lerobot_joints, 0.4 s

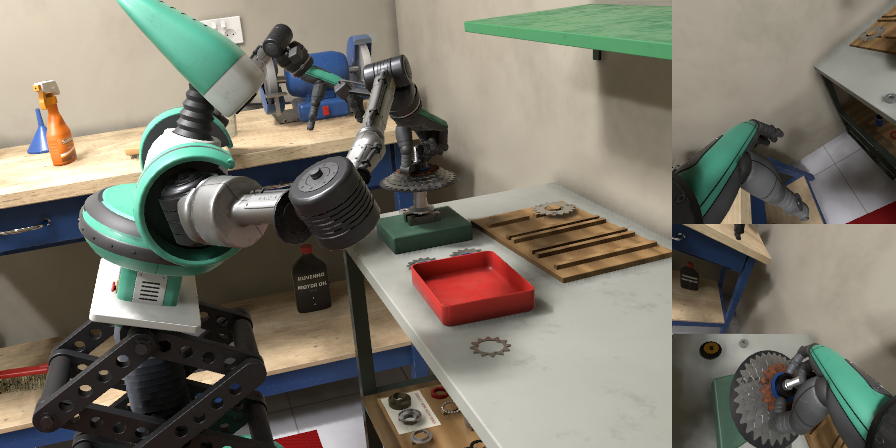R joints 121 58 -74 118 96 -73 19, 511 -105 951, 1 1 -100, 71 70 1, 21, tips 17 22 107, 17 72 108, 6 43 75, -10 40 66, -21 39 60. L joints 82 83 -21 129 88 -97 42, 453 298 985, 0 -1 -100, -100 0 0, 96, tips 15 12 123, 21 -106 124, 4 -106 125, -13 -107 122, -28 -104 102. Torso joints 91. Base. Camera 109 -1364 1315, 18 93 -32, 97 -22 -12
{"right_j1.pos": 121.5, "right_j2.pos": 58.0, "right_j3.pos": -74.3, "right_j4.pos": 117.6, "right_j5.pos": 95.8, "right_j6.pos": -73.0, "right_j7.pos": 18.7, "right_grip.pos": 22, "right_thumb_x.pos": 16.8, "right_thumb_y.pos": 21.6, "right_thumb_z.pos": 106.7, "right_index_x.pos": 16.9, "right_index_y.pos": 71.8, "right_index_z.pos": 107.6, "right_middle_x.pos": 6.1, "right_middle_y.pos": 43.5, "right_middle_z.pos": 75.1, "right_ring_x.pos": -9.6, "right_ring_y.pos": 40.1, "right_ring_z.pos": 65.9, "right_little_x.pos": -21.3, "right_little_y.pos": 38.8, "right_little_z.pos": 59.7, "left_j1.pos": 82.2, "left_j2.pos": 82.5, "left_j3.pos": -20.6, "left_j4.pos": 129.2, "left_j5.pos": 87.7, "left_j6.pos": -97.4, "left_j7.pos": 42.3, "left_grip.pos": 100, "left_thumb_x.pos": 15.1, "left_thumb_y.pos": 12.0, "left_thumb_z.pos": 123.1, "left_index_x.pos": 21.1, "left_index_y.pos": -105.7, "left_index_z.pos": 124.2, "left_middle_x.pos": 4.0, "left_middle_y.pos": -106.2, "left_middle_z.pos": 125.3, "left_ring_x.pos": -12.5, "left_ring_y.pos": -106.9, "left_ring_z.pos": 121.6, "left_little_x.pos": -28.1, "left_little_y.pos": -104.4, "left_little_z.pos": 102.2, "t1.pos": 90.9, "forward.pos": 0.0, "left.pos": 0.0, "turn_left.pos": 0.0}

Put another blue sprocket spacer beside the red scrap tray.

{"right_j1.pos": 121.7, "right_j2.pos": 57.8, "right_j3.pos": -74.1, "right_j4.pos": 117.5, "right_j5.pos": 95.9, "right_j6.pos": -73.4, "right_j7.pos": 18.7, "right_grip.pos": 7, "right_thumb_x.pos": 17.0, "right_thumb_y.pos": 23.9, "right_thumb_z.pos": 105.5, "right_index_x.pos": 17.4, "right_index_y.pos": 66.9, "right_index_z.pos": 106.7, "right_middle_x.pos": 6.1, "right_middle_y.pos": 43.9, "right_middle_z.pos": 71.1, "right_ring_x.pos": -9.7, "right_ring_y.pos": 40.1, "right_ring_z.pos": 62.9, "right_little_x.pos": -20.3, "right_little_y.pos": 38.8, "right_little_z.pos": 56.7, "left_j1.pos": 82.2, "left_j2.pos": 82.7, "left_j3.pos": -20.5, "left_j4.pos": 129.3, "left_j5.pos": 87.8, "left_j6.pos": -97.3, "left_j7.pos": 42.3, "left_grip.pos": 100, "left_thumb_x.pos": 15.1, "left_thumb_y.pos": 12.0, "left_thumb_z.pos": 123.1, "left_index_x.pos": 21.1, "left_index_y.pos": -105.7, "left_index_z.pos": 124.2, "left_middle_x.pos": 4.0, "left_middle_y.pos": -106.2, "left_middle_z.pos": 125.3, "left_ring_x.pos": -12.5, "left_ring_y.pos": -106.9, "left_ring_z.pos": 121.6, "left_little_x.pos": -28.1, "left_little_y.pos": -104.4, "left_little_z.pos": 102.2, "t1.pos": 91.0, "forward.pos": -0.1, "left.pos": 0.2, "turn_left.pos": 0.0}
